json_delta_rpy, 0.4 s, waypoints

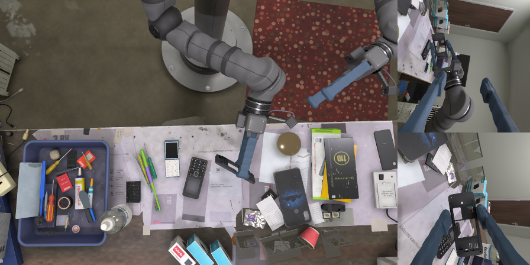R 664 -231 110, 73 -51 -45, 37 -26 89, 50. L 581 5 218, 21 -98 0, 0 0 100, 68. Camera 610 -348 901, -10 6 -99, 41 91 1

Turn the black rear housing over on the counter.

{"right": {"position": {"x": -2.5, "y": 1.9, "z": 6.9}, "rotation": {"roll": -38.4, "pitch": 8.1, "yaw": 23.4}, "grip": 0.33}, "left": {"position": {"x": 0.0, "y": -0.1, "z": 0.0}}}
